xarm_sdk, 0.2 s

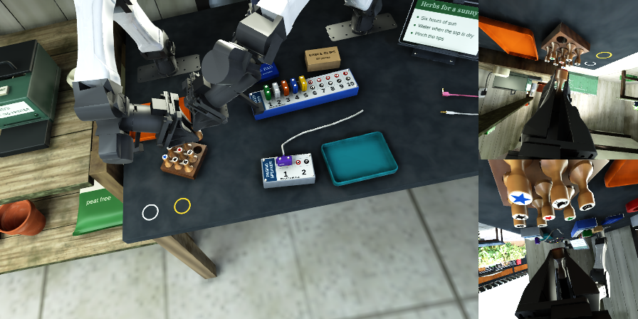R 396 -225 101, -4 86 -51, -100 -7 -3, 21. L 395 -207 134, 1 -84 -54, 100 1 0, 13. Camera 847 -101 743, -49 -4 -87, 15 98 -13
right.set_servo_cartesian([396.3, -225.2, 100.8, -177.1, 59.1, -83.6])
right.set_gripper_position(234)
left.set_servo_cartesian([394.9, -206.8, 134.4, 179.5, 57.5, 90.0])
left.set_gripper_position(148)

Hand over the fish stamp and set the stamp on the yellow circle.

right.set_servo_cartesian([396.3, -225.2, 100.7, -177.2, 59.1, -83.8])
right.set_gripper_position(121)
left.set_gripper_position(318)
